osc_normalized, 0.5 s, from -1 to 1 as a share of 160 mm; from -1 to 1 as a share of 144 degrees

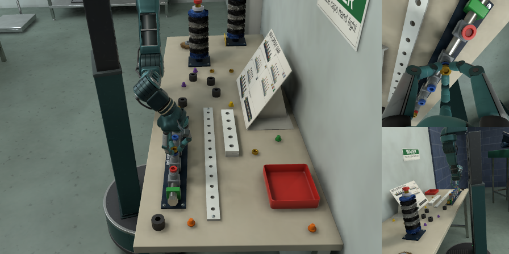R 56 -464 109, 0 0 -100, -96 27 0, 18, tips 0 -16 152, 15 9 152, -16 9 152. Base. Camera -111 -1436 895, 19 79 -58, 97 -25 -3

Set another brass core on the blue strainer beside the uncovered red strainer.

[0.003, 0.003, -0.033, 0.000, 0.000, 0.000, 0.95, 0.000, 0.000, 0.000, 0.000, 0.000, 0.000, 0.000, 0.000, 0.000, 0.000, 0.000, 0.000]
